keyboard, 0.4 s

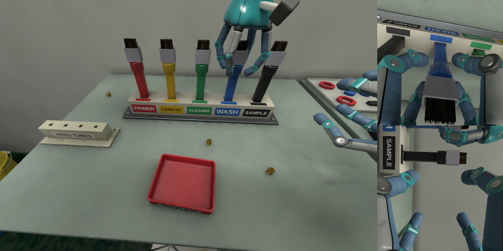R 248 127 180, -38 7 92, 62 -72 31, 68, tips 0 -41 123, 41 0 123, 0 41 123, -41 0 123. L 105 128 305, -1 100 1, -62 0 -78, 41, tips 0 27 123, 27 0 123, 0 -27 123, -27 0 123. Base. Head 12 46. Camera 268, 0 72 69, 100 0 0

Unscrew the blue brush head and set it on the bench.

L> r2
